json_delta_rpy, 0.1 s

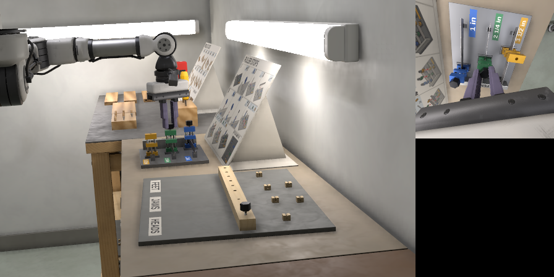R 619 352 99, 0 0 -100, -93 -35 0, 17. Base. Camera 511 -1314 404, 12 97 -21, 99 -14 -5

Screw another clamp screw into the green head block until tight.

{"arm": {"rotation": {"roll": 0.0, "pitch": -0.1, "yaw": -10.7}, "grip": 0.14}}
